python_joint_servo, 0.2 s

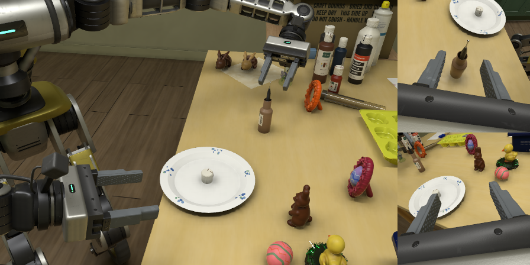R joints 77 29 -91 89 -37 18 -68, 515 84 142, 21 94 -26, 98 -22 0, 75. L joints 68 89 -81 52 153 -95 74, 360 549 129, 34 -76 -55, -91 -41 0, 54. Torso joints 309. Camera 879 -76 541, -65 48 -59, 60 80 0
right.servo_j([1.337, 0.509, -1.588, 1.546, -0.639, 0.316, -1.192])
right.gripper.move(0.075)
left.servo_j([1.185, 1.550, -1.419, 0.910, 2.664, -1.652, 1.285])
left.gripper.move(0.054)
torso.move(0.309)

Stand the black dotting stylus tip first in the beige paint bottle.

left.servo_j([1.236, 1.498, -1.366, 0.704, 2.584, -1.821, 1.270])
left.gripper.move(0.060)
